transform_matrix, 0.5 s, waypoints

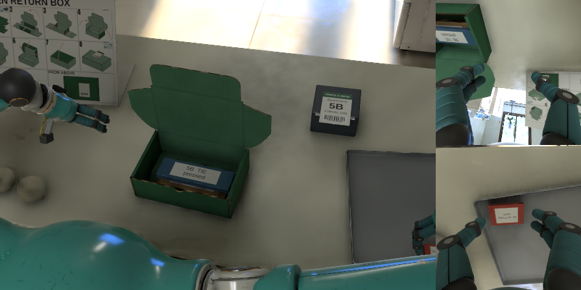R 424 -589 50, -1 0 -100, -5 100 0, 79, tips 0 -49 145, 12 48 147, -12 47 146. L 491 231 196, 48 -17 -86, 12 98 -13, 80, tips 0 49 146, 12 -48 147, -12 -48 147. Base. Camera -245 -333 1061, 63 21 -75, 25 -97 -6
right matrix: -0.999 -0.051 -0.013 0.424 -0.051 0.999 -0.005 -0.589 0.013 -0.004 -1.000 0.050; gripper: 0.079; thumb: 0.000 -0.049 0.145; index: 0.012 0.048 0.147; middle: -0.012 0.047 0.146
left matrix: -0.867 0.120 0.483 0.491 0.043 0.985 -0.168 0.231 -0.496 -0.125 -0.859 0.196; gripper: 0.080; thumb: 0.000 0.049 0.146; index: 0.012 -0.048 0.147; middle: -0.012 -0.048 0.147
base: 0.000 0.000 0.000

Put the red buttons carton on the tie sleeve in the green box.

right matrix: -0.999 -0.051 -0.013 0.424 -0.051 0.999 -0.006 -0.589 0.013 -0.005 -1.000 0.025; gripper: 0.080; index: 0.012 0.048 0.146; middle: -0.012 0.048 0.146
left matrix: -0.867 0.120 0.484 0.491 0.043 0.985 -0.169 0.231 -0.496 -0.125 -0.859 0.196; middle: -0.012 -0.049 0.146
